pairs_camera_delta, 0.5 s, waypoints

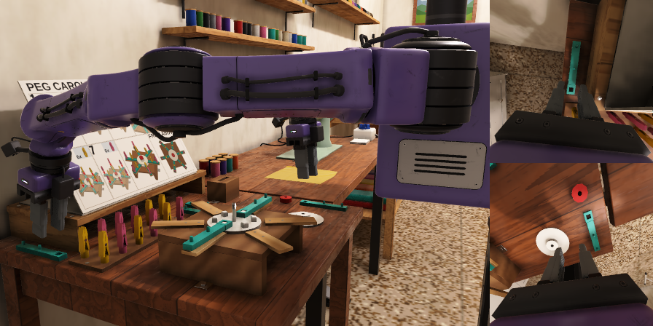R 156 24 1054, 10 99 13, 62 -16 76, 31. L -370 119 798, -19 91 36, 50 -23 84, 28. Base. Camera 346, -1 -98 -21

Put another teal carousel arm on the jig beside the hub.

R: position x=+31 y=+18 z=+53 rotation rx=-0.5 ry=-10.5 rz=-2.9 | L: position x=-12 y=+22 z=+16 rotation rx=+0.6 ry=-3.5 rz=+0.4 | base forward=+0 left=+0 turn_left=+0.0
